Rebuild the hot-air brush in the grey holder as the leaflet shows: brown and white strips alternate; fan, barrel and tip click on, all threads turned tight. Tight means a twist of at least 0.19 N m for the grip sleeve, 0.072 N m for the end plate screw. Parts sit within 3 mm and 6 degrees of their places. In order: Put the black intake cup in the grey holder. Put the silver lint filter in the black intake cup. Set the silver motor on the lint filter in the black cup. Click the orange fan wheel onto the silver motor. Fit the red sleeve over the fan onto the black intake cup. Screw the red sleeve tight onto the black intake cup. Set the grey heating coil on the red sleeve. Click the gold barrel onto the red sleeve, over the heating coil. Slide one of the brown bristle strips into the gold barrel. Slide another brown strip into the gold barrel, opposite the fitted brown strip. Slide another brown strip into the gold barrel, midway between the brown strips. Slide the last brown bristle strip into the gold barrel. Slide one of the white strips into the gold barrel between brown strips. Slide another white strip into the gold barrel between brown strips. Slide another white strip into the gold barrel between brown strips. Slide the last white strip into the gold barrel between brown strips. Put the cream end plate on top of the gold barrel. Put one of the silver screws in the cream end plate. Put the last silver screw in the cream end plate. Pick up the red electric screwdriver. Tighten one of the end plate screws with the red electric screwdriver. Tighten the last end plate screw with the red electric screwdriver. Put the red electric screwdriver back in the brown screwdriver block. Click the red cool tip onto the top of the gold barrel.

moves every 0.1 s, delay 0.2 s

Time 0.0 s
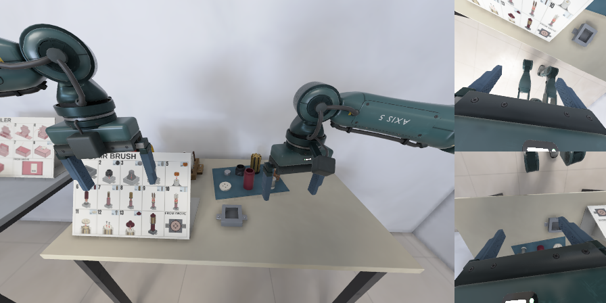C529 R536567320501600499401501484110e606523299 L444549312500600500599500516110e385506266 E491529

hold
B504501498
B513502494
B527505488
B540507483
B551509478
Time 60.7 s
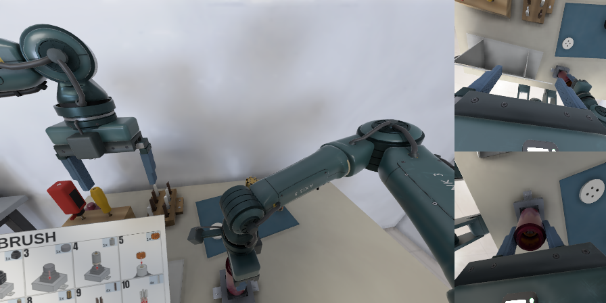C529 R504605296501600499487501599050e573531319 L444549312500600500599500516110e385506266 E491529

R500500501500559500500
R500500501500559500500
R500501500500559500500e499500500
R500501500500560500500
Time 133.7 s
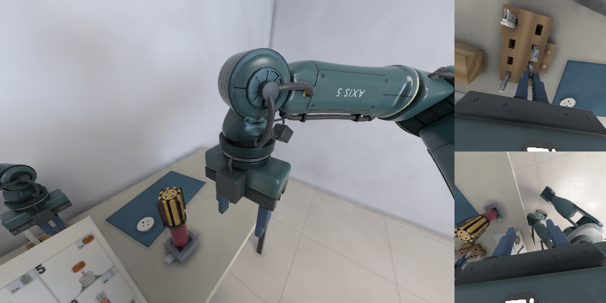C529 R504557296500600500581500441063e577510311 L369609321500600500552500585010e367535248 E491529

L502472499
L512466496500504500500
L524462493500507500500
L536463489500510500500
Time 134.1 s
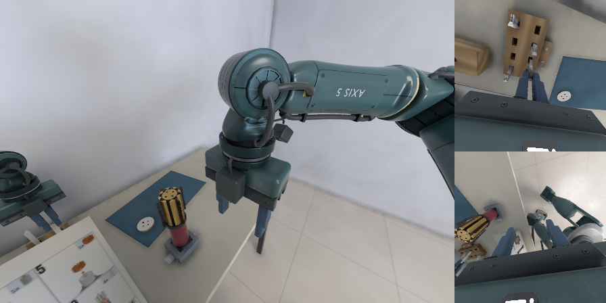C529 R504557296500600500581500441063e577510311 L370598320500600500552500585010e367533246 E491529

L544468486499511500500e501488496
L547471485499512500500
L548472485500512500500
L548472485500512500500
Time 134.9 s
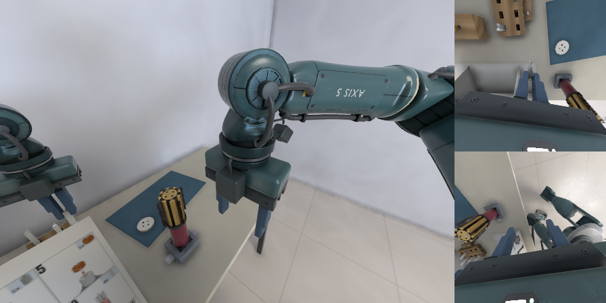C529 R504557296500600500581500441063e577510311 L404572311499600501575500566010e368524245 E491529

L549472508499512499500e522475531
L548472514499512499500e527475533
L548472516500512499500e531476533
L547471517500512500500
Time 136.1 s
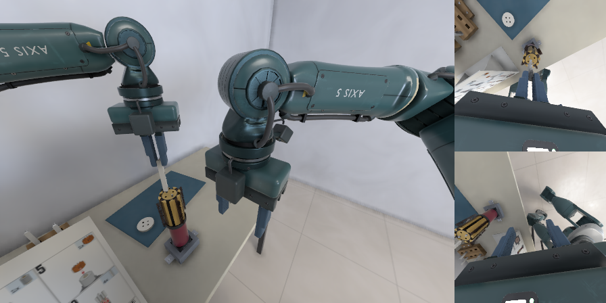C529 R504557296500600500581500441063e577509311 L460546324499600499598501518010e401501278 E491529

hold
L499501507
L498502514
L498503517500501500500
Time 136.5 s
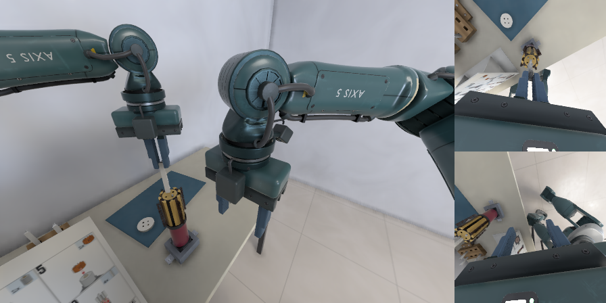C529 R504557296500600500581500441063e577510311 L460547325500600500599500517010e401502279 E491529

L498503516
L499504509
L500506503
L500507500
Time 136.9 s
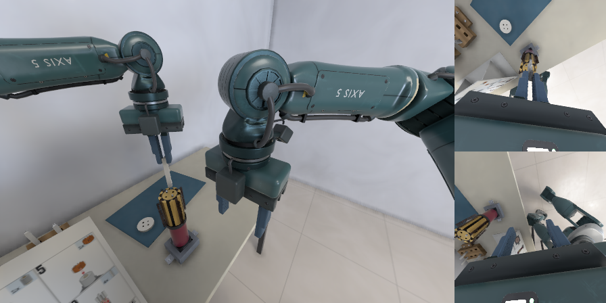C529 R504557296500600500581500441063e577510311 L459548331500600500599500516010e403503281 E491529

L500506500
L500504500
hold
hold
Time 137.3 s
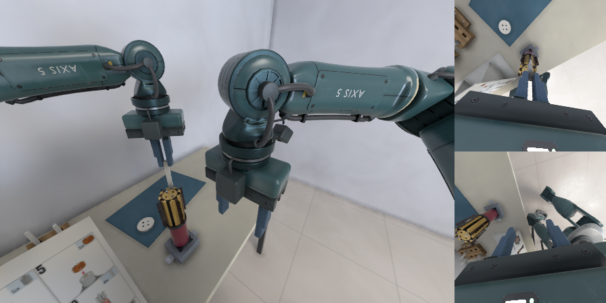C529 R504557296500600500581500441063e577510311 L459551331500600500599500516010e403504282 E491529

hold
L500512500
L500524500
L500531500
L500530500500500499500e495510502
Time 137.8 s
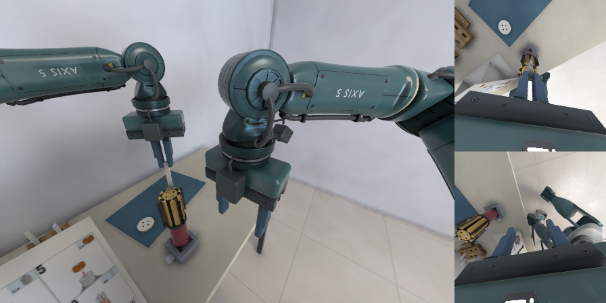C529 R504557296500600500581500441063e577510311 L459552331499600500599501516010e403505282 E491529

L500528499e496509502
L500524499500500500510e498508503
L500516500500500500508
hold
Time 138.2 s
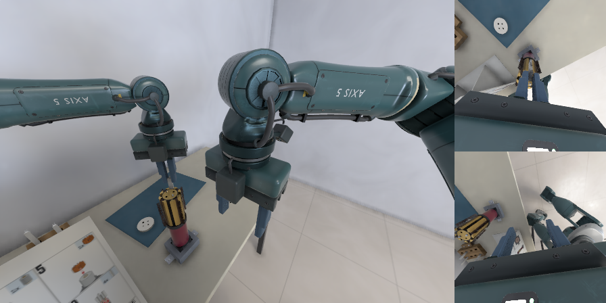C529 R504557296500600500581500441063e578510311 L459565331500600500599500516010e401510284 E491529

hold
hold
L500500500
hold
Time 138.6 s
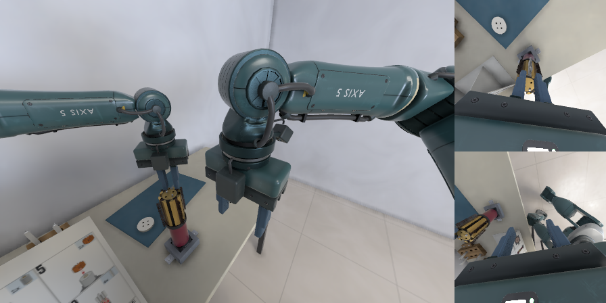C529 R504557296500600500581500441063e577510311 L459569331500600500599500516018e400511284 E491529

hold
L500494500
L498488500500499500506
L490482500500496500500
L478483501500492500500
L465496501500489500500
L455512502500488500500
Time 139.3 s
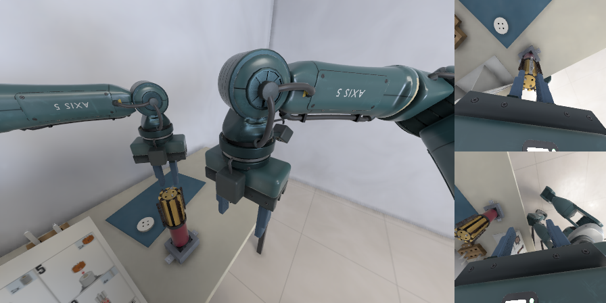C529 R504557296500600500581500441063e577510311 L457565331500600500598500519024e400510283 E491529

L451521502499488500500e472512481
L450523502500488500500e474512480
L451522501500488500500e476513480
L450522501500487500500e477515480
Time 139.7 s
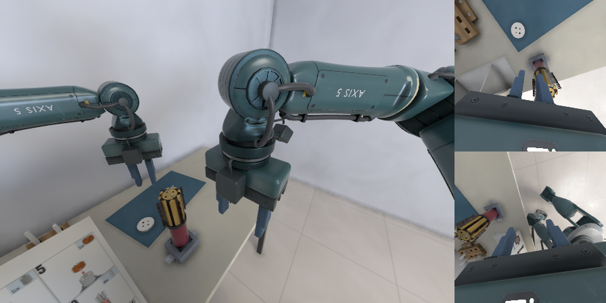C529 R504557296500600500581500441063e578510311 L440567332500600500594500535024e390513276 E491529

L451521499500487500500e479514480
L451522495500488500500e480514478
L453522489500488500500
L455522483500487500500
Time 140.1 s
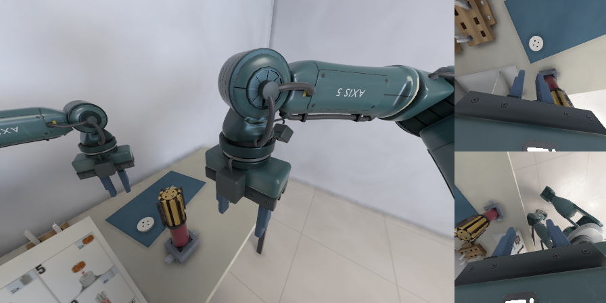C529 R504557296500600500581500441063e578510311 L419577332500600500586500551024e380519267 E491529

L457522477500487501500
L459522474500488501500
L459522472500488500500
L459521472500488500500
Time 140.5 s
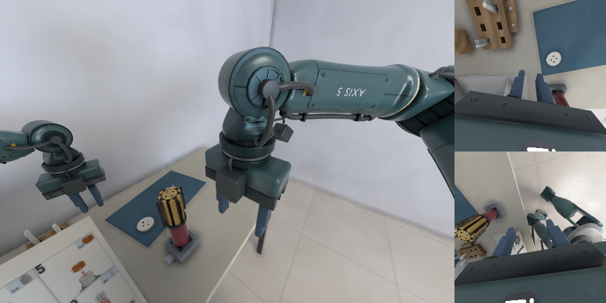C529 R504557296500600500581500441063e578510311 L400586325500600500575500566024e371525255 E491529

L459521473500488500500
L461521474500488500500
L465518477500489501500
L473514481500492501500
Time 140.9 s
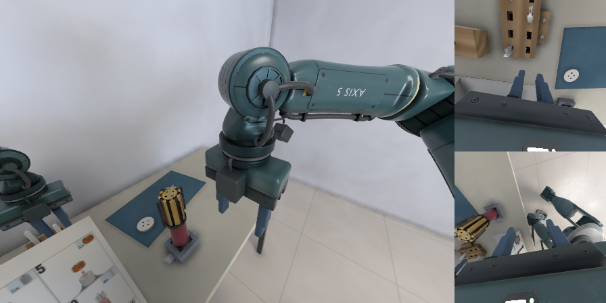C529 R504557296500600500581500441063e578510311 L382595313500600500562499578024e365533240 E491529

L485508489500495500500
hold
hold
hold
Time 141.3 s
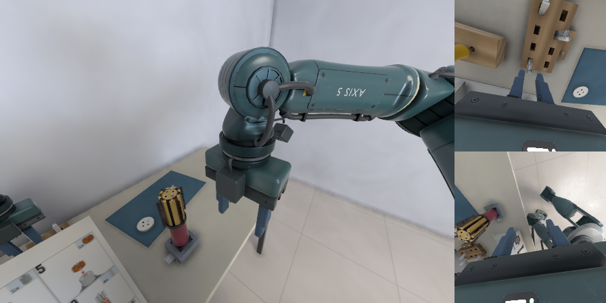C529 R504557296500600500581500441063e578510311 L371601304500600500552500585024e364538230 E491529

hold
L500507500
L500515500e501497503
L500519500e500499504
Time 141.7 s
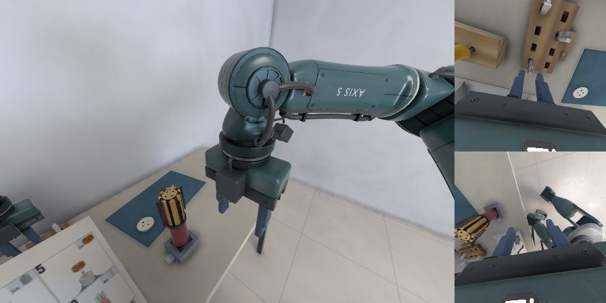C529 R504557296500600500581500441063e577510311 L371601304500600500552500586024e364538230 E491529

L500516500e500501502
L500511499
hold
hold
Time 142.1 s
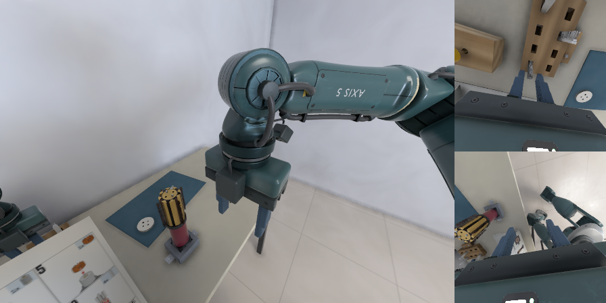C529 R504557296500600500581500441063e577510311 L371608304500600500552500585024e364538231 E491529

L500499500500501500476
L500500500
L500500500500500500500
hold
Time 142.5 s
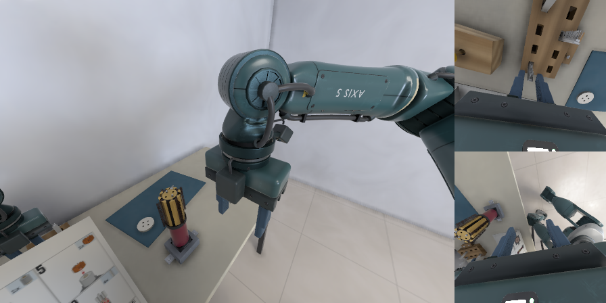C529 R504557296500600500581500441063e577510311 L371609304500600500552500585021e364538231 E491529

hold
hold
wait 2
L500492500
L500483500
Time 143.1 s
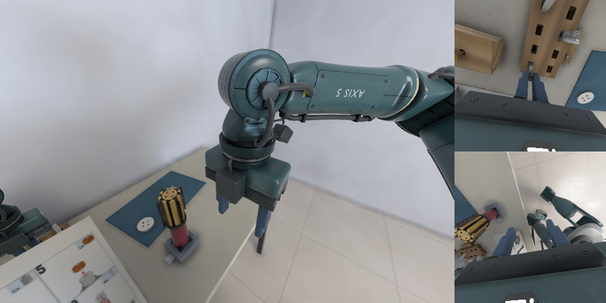C529 R504557296500600500581500441063e577510311 L371609304500600500552500585010e364538231 E491529

L500475500
L502472500
L512466503499497500500
L524462505499494500500
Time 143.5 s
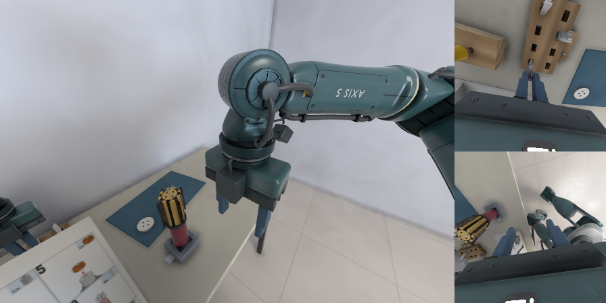C529 R504557296500600500581500441063e577510311 L371601304500600500552500585010e364537230 E491529

L536464508500492501500
L543469508500490500500e504483518
L546471509500490500500e506479522
L546471510500490500500
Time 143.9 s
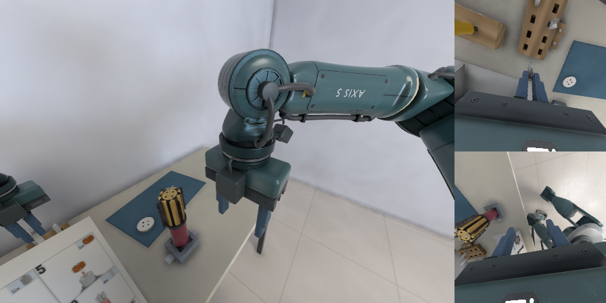C529 R504557296500600500581500441063e577510311 L382587307499600500544500590010e364534233 E491529

L547472510500490499500
L547472509500489499500
L547472509500490499500
L547472510500490500500e519473529
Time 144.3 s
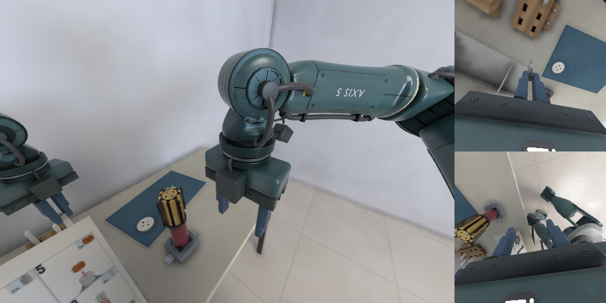C529 R504557296500600500581500441063e577510311 L402574311500600500530500595010e367525243 E491529

L547472510500490500500e522471529
L546471510500489500500e524473528
L546471510500490499500e526475527
L547472510500490499500e529475525
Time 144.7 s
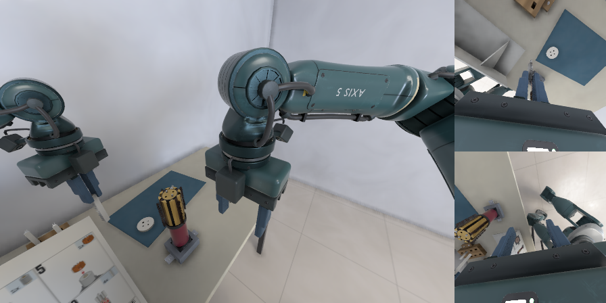C529 R504557296500600500581500441063e577510311 L422562316499600500516500599010e375515255 E491529

L547471510500490500500
L547472510500490500500
L547472510500490499500
L545476509500489499500
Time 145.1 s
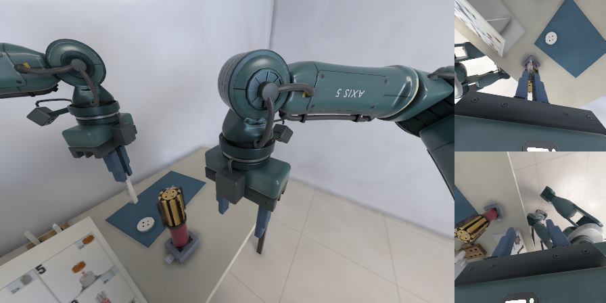C529 R504557296500600500581500441063e577510311 L442550320499600500501500600010e387504267 E491529

L534495507500490500500
L522513505500492500500e515496509
L509515503
hold
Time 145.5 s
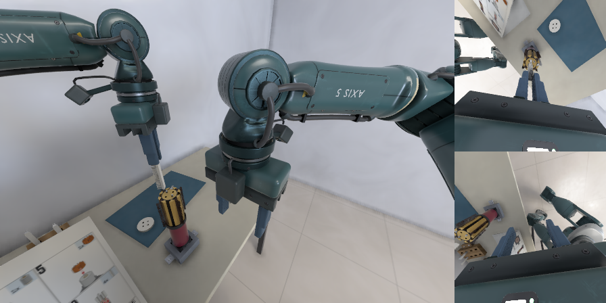C529 R504557296500600500581500441063e577510311 L458544324499600499486500599010e401497275 E491529

hold
hold
L493501500
L487502499
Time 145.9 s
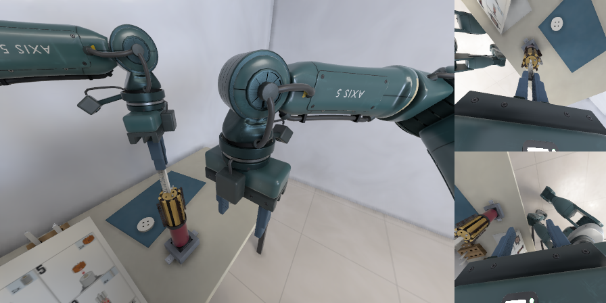C529 R504558296500600500581500441063e577510311 L460547324500600500484500599010e403497276 E491529

L484503499
L486503500
L492505500
L497506500500500501500
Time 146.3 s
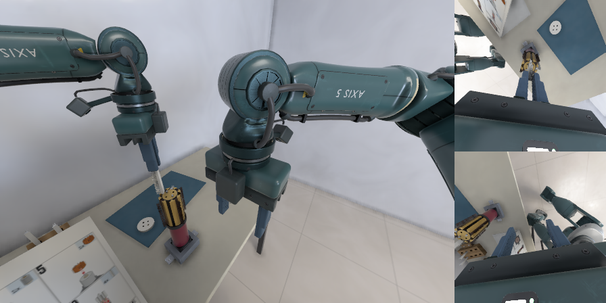C529 R504558296500600500581500441063e578510311 L455547324500600500484500599010e399498275 E491529

L499507500
L500506500
L500504500
hold
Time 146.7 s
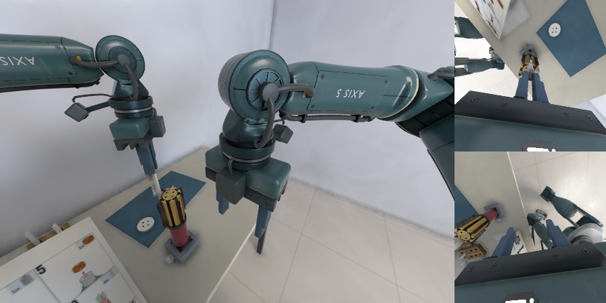C529 R504558296500600500581500441063e577510311 L453550324499600500484500599010e398499274 E491529

hold
hold
L500512500
L500524500
L500531500
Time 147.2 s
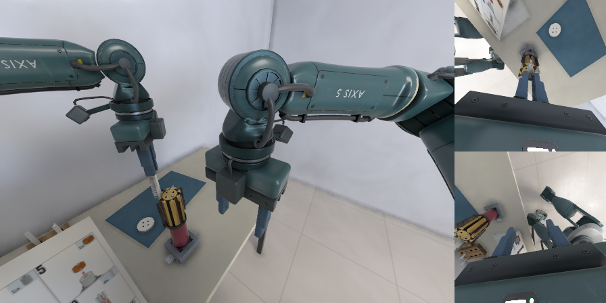C529 R504558296500600500581500441063e577510311 L453551324499600500484500599010e398500274 E491529

L500530500e497509503
L500528499e498508503
L500524499500500499510e498508504
L500516500500500499508
